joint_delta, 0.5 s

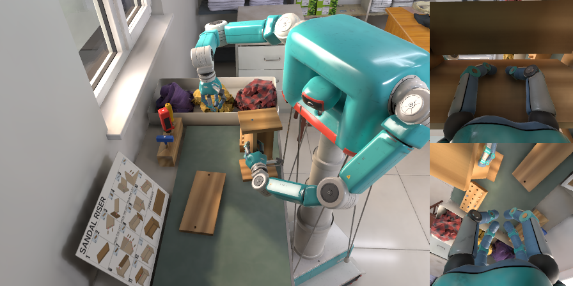R joints 48 65 -41 121 90 -100 102, 357 -283 333, -12 7 -99, 75 -64 -14, 17, tips 0 -15 123, 15 0 123, 0 15 123, -14 0 123. L joints 37 3 -79 58 -22 45 98, 254 -182 160, -31 -95 0, -67 21 -71, 19, tips 0 19 122, 19 0 122, 0 -14 122, -13 0 122. Torso joints 634. Base. Camera 755 663 1090, -27 -68 -68, -90 43 -7

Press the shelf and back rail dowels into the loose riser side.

R611501442517675492241501t500500500i501500501m500501500r499500501 L501502498504498495502485t502477486i458495458m507539464r534493470 T499 B500500500
